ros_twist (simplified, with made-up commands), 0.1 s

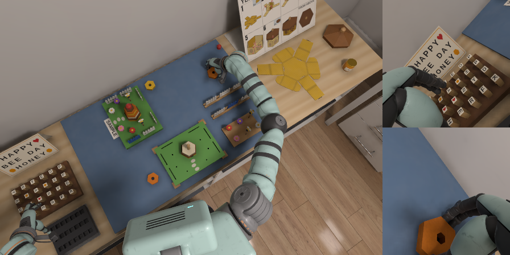R 645 -489 26, -1 0 -100, 98 19 -1, 47, tips 13 9 105, 20 69 106, 6 69 105. L 418 352 171, 0 0 -100, -100 0 0, 81, tips 13 10 103, 18 -89 104, 3 -89 105. Base. Camera 161 -66 1098, 27 -17 -95, -53 -85 0

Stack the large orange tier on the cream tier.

right_twist: {linear: {x: -0.084, y: 0.108, z: 0.127}, angular: {x: 0.00, y: 0.00, z: 0.27}}
right_gripper: {position: 0.033}
right_thumb: {thumb_x: 0.000, thumb_y: 0.000, thumb_z: 0.000}
right_index: {index_x: 0.000, index_y: 0.000, index_z: 0.000}
right_middle: {middle_x: 0.000, middle_y: 0.000, middle_z: 0.000}
left_twist: {linear: {x: 0.000, y: 0.000, z: 0.000}, angular: {x: 0.00, y: 0.00, z: 0.00}}
left_gripper: {position: 0.081}
left_thumb: {thumb_x: 0.000, thumb_y: 0.000, thumb_z: 0.000}
left_index: {index_x: 0.000, index_y: 0.000, index_z: 0.000}
left_middle: {middle_x: 0.000, middle_y: 0.000, middle_z: 0.000}
cmd_vel: {linear: {x: 0.000, y: 0.000}, angular: {z: 0.00}}
